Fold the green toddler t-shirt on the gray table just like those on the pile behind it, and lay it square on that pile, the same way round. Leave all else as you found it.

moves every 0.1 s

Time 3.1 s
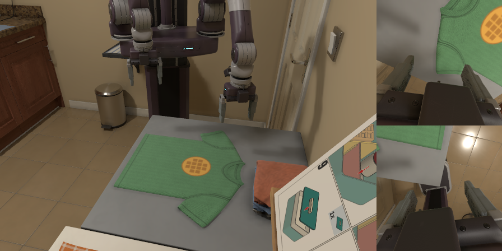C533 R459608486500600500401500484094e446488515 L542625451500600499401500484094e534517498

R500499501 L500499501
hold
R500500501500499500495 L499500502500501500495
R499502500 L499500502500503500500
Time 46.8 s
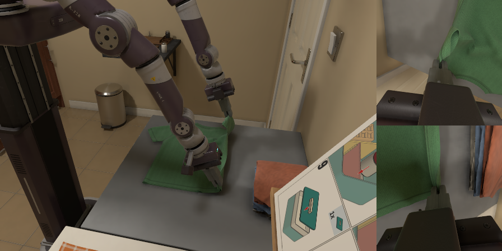C533 R523648396547588494586453482004e456540406 L538629464539591488410540517004e478519484

hold
L499499500
hold
L497499500499500499500
R498499501500500499500 L496500501499500498500
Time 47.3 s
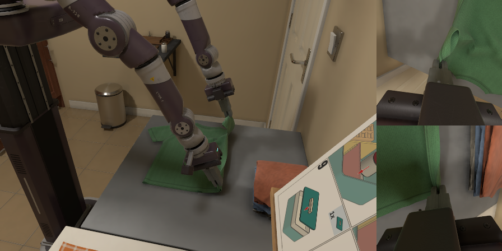C533 R523648396547588493586453482004e455541406 L538629464539591487410541517004e478518484

R498499501500500498500 L494501502499500497500
R497499501499500497500 L492501502499500496500
R497499501499500496500 L490502502498500495500
R497499501499500495500 L488503502498500494500
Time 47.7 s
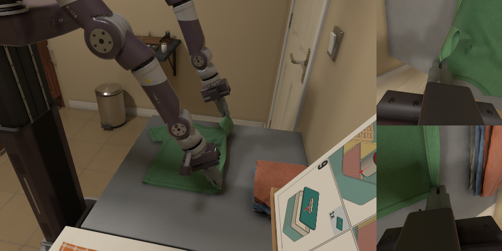C533 R523648396550586493585450483004e452542406 L536630465544589485413546516004e477518484

R497499501499500495500 L486504502498500493500
R497499501499500494500 L487503502497500493500
R497499501500500494500 L487504503497500493500
R497499501500500495500 L487505503497500493500e499506500
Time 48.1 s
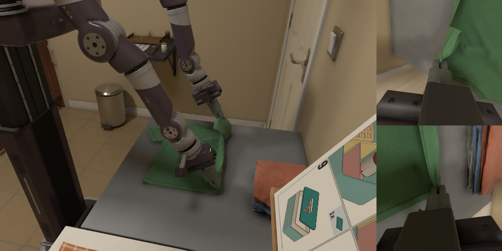C533 R521649396556582493581443483004e449544407 L530632466552583482417555514004e475519484

R497499501499500495500 L487505503498500494500
R497499501499500495500 L488506503498500494500
R497500501499500495500 L489506503498500494500
R496500501499500495500 L488507503498500495500
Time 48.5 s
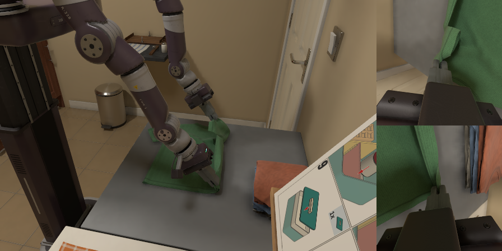C533 R521649397562578492577438484004e447545407 L526635467559578480422562512004e474523484

R496500501499500495500e484513502 L488509502498500495500e498507501
R497500501499500494500e486512502 L487511502498500495500
R496501501500500494500e495506501 L487513503498500494500e489520503
R496502501500500495500 L486513503498500494500
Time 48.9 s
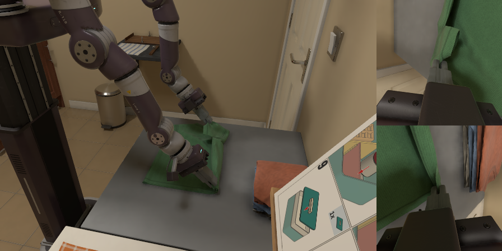C533 R519649397567573491572432484004e443549408 L521640468564573478427567511004e472529485

R497501501499500495500 L487513503498500495500
R497501501499500494500e497507501 L487514503498500496500
R496502501499500495500 L488513503498500496500
R497502501500500495500e499505500 L489511503498500496500
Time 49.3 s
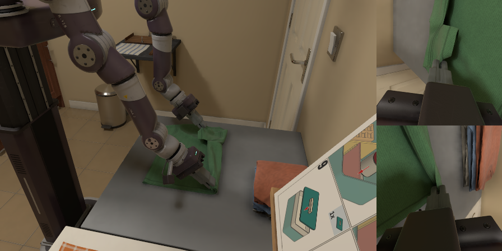C533 R518650397572569490567427485004e441551408 L516645469568569476431572509004e468538486

R498500501500500496500e501504500 L491509502499500496500
R497501501499500497500 L492509502499500497500
R498500500499500497500 L494506501499500497500
L496503501
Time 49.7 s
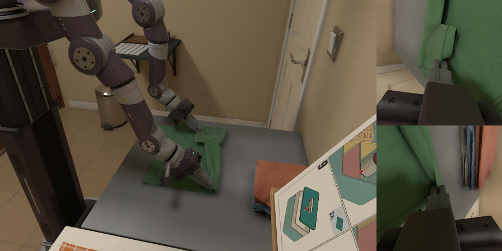C533 R518651398576565490563424486004e441553408 L513650470572565474435575508004e465544486

L497501501
hold
hold
hold
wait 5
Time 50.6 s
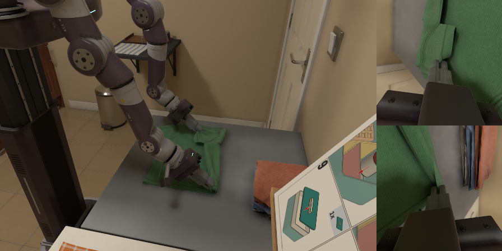C533 R518651397576564490563423486004e441553408 L512650470572564474435576508004e465544486

R499499501500500500510
R499498501500500500505
hold
R498497500500500500506
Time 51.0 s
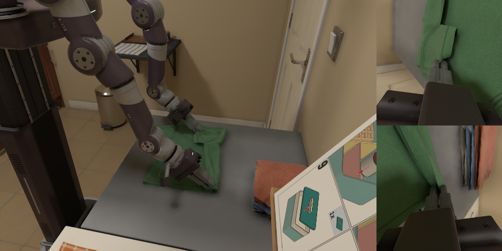C533 R518651398576564490563424486007e441553408 L512650470572564474435576508004e465544486

R497496500500500500515
R497495501e507493499 Le499500500
R497496501e506494499
R496497501e502496500 L500499500
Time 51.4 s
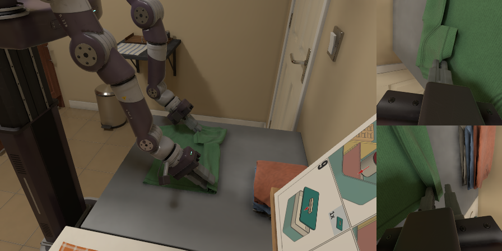C533 R517650398576564490563424486022e442550408 L512650470572564474435576508004e464544487

R494498501e499497500 L500499500500500500510
R492498502e500497500 L499498500500500500505
R490498502500500500503 L498498501
R488498503 L497498501500500500503
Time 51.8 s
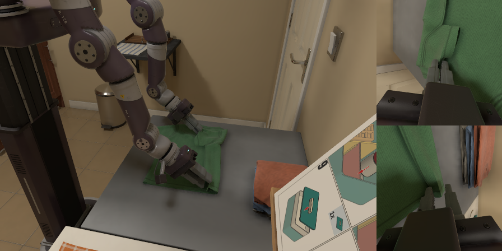C533 R514649398576564490563424486025e442548408 L512650470572564474435576508007e464544487

R487498503 L497498501500500500515
R487498503 L497497501
R487498503501500499500 L496497501
R486498503 L495497501
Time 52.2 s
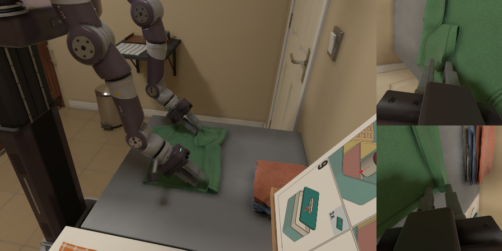C533 R508649400576564490563423485025e441546408 L511649470572564474435576508022e464543487

R487497503500500500503 L493497501
R488496503500500501500 L490497502
R488495503500500502500 L487497503500501501503
R486493503501500503500 L486496504
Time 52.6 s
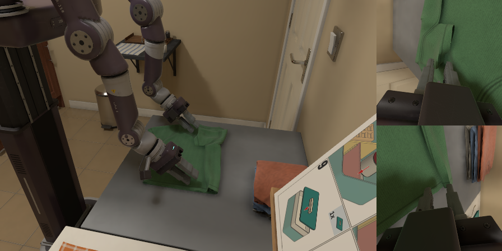C533 R503648401575565490564424485028e441543409 L507648471571565474435575508025e464542486

R486491503501500504500 L485496504499500501500
R486490503501499505500 L484497504499500501500
R487490503501499505504 L484497503500500501500
R489490503501500505500 L486497503
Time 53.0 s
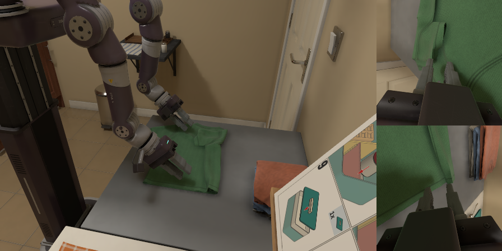C533 R498644402571570492568428484028e442535409 L502647472570566474433574508025e464540486

R490491503501500505500 L488497503500500501503
R492493502 L491499502
R495495501500500502500 L494499502
L496499501
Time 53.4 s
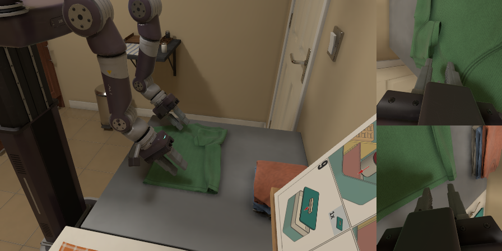C533 R494641403567574492572433484032e443530409 L497647473570567474432573508028e463540486

hold
hold
hold
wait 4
R499498500e500500499 Le503500499
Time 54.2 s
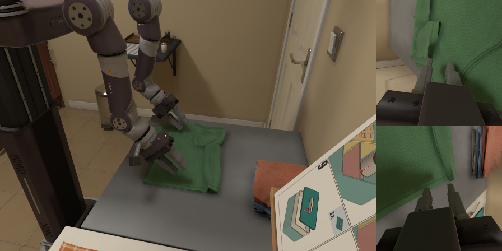C533 R495641403567574492572433484032e443530409 L497647473570567474433573508028e463540486

L499498500
Re501500499 Le503500499
hold
hold
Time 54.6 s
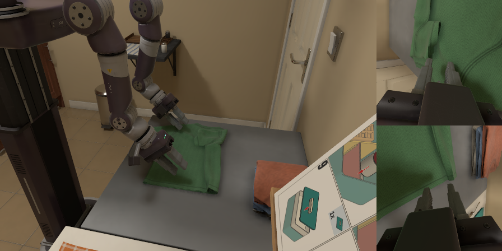C533 R494641403567574492572433484032e443530409 L497646473570567474432573508028e464540485

hold
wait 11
R497499501500500501500 L497498501500500501500
R495499501500500502503 L494497501501500502503
R493499501500500504500 L491496502502500504500
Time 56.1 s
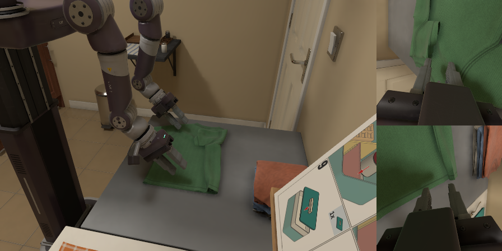C533 R493641403565575492574435484035e444529409 L495646474568568474431572508031e464539485

R490499502501500506500 L487496502502500507500
R487498502501500507500 L484494503502500508500
R486498502501500508500 L481493504503501509503
R485499503501500510500 L480493504504501511500
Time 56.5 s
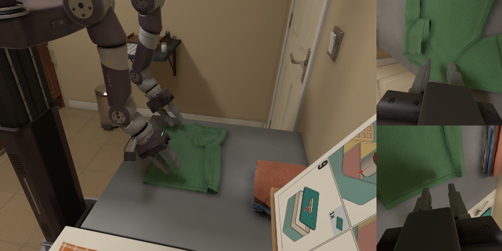C533 R488640404556582494581443483035e444525409 L488643475559577477423562512034e466532484

R484499504501500511500 L479493504504500512500
R484499503501500510500 L480494504503500511500
R484499503502500510500 L481495503503500511500
R486499503502500510500 L482496503504500511500
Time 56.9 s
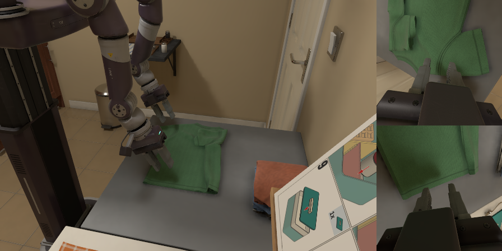C533 R482640405543590496588457481035e446520409 L480641476545587481414548514034e468525482

R488499502501500509500 L484497503504501510503
R490500502501500509500 L486499503503500509500
R490502502501500509500 L488501503503500509500
R491503502501500509500 L488503502504500510500
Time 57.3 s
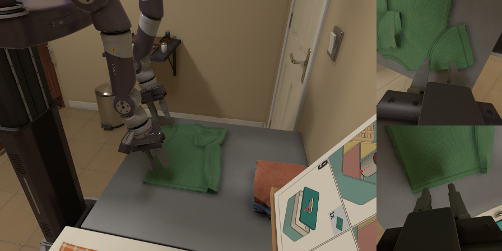C533 R478641406531595497593469481035e447518409 L475642478533593486408535517037e469520480

R490505502501500509500 L488505503505500510500
R491507502501500510500 L488507503505500510500
R491508502501500510500 L488508502504500510500
R492508501500500509500 L488508502504500510500
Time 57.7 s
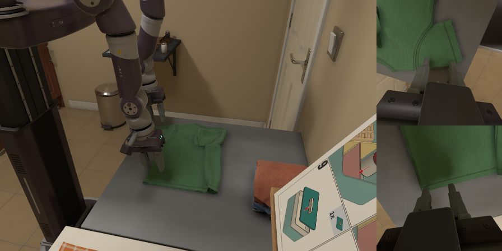C533 R475644407519598498596481481035e449519409 L470644478520598491404522518037e469520478

R492509502500500509500 L489508502504500510500
R492509503501500509500 L489508503504500509500
R492508502501500508500e498510500 L490508502504500508500
R493507500500500506500 L492507502503500507500
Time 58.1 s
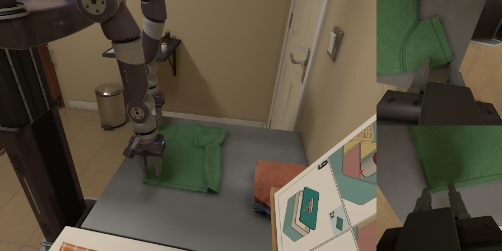C533 R472648407506600500598494481035e451523409 L466648479507600497402508519037e469522477

R495506500500500505500 L493505502502500506500
R497504501500500504500 L495503501502500504500
R497503501 L497502501501500503500
R498501500500500501500 L499501500
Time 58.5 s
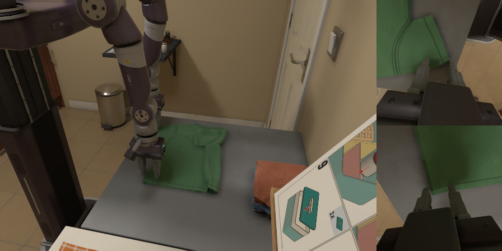C533 R470651407500600500598499481035e451526410 L464650480500600500402500519037e470523477

hold
hold
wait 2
R500498501
hold
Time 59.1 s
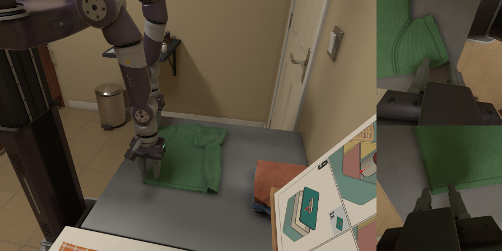C533 R470650407500600500598500480035e451526410 L464650479500600500402500519037e470524477

Re501499499 L499498501e502500498
Re502500499 Le503500498
R499499500 L499499500
hold
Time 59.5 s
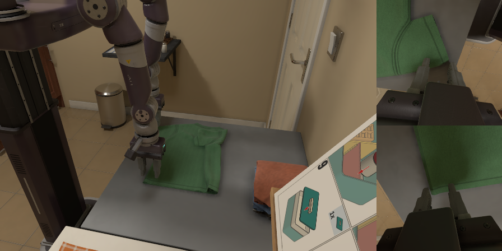C533 R470650407500600500598500481035e451525410 L464650480500600500402500519037e470523477

hold
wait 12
R499501500 L500501500
R499503500 L500503500
R499505500 L501505500
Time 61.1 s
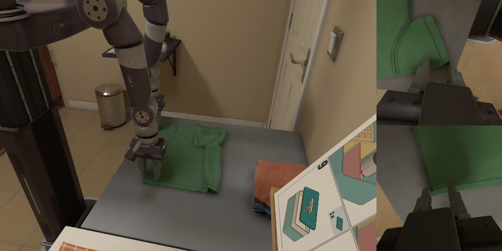C533 R470651407500600500598500480035e451526410 L464651479500600500402500519037e470524477

R499506500 L502507500
R499507500 L502507500
R500507500 L501506500
R500505500 L500505500
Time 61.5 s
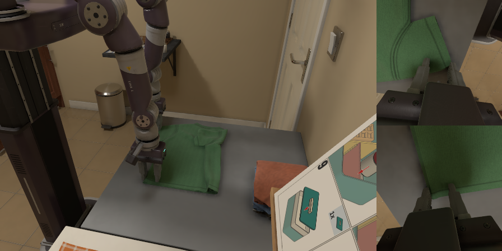C533 R470655407500600500598500480035e451530409 L465654479500600500402500519037e470527477

R499504500 L499505500
R499504500 L499504500500500500497
R499504500 L499504500500500500496
hold
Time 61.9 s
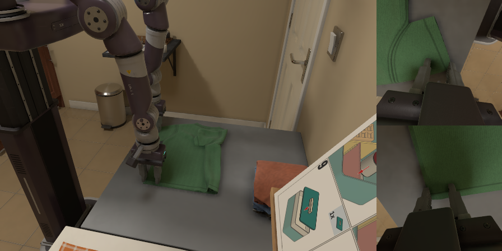C533 R470656407500600500598500480035e451532409 L465656479500600500402500519033e470529477

R499501501 L500502500500500500503
R499501501
hold
hold
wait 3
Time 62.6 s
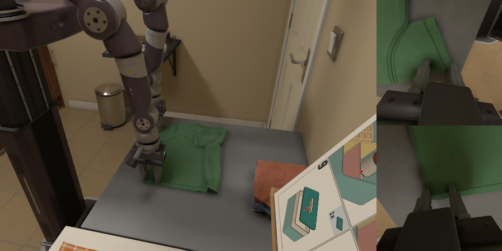C533 R470657407500600499598499481035e450532410 L465657479500600500402500519036e470530477

R499501500
R499502500501500500492 L499502501500500500492
hold
hold
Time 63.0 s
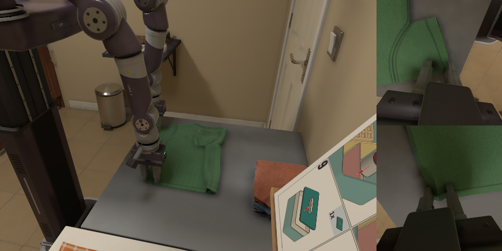C533 R471657407501600500598499481027e451532409 L465657479500600500402500520028e470530477

hold
R498502501500500501493 L499502500500500500493
hold
hold
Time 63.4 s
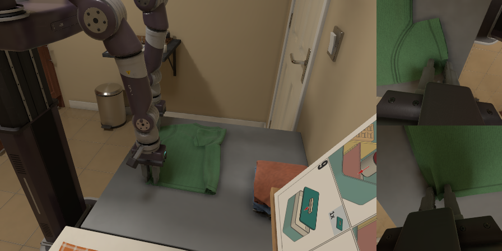C533 R471657407501600500598499480021e451532409 L466657479500600500402500520021e470530477

R497502500500500500492 L499502501500500500492
hold
hold
hold
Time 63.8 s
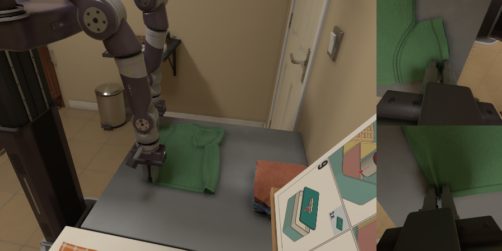C533 R471657407501600500598499481013e451532409 L466657479500600499402500520014e470530477

R497502501500500501495 L499502501501500500495
hold
hold
hold
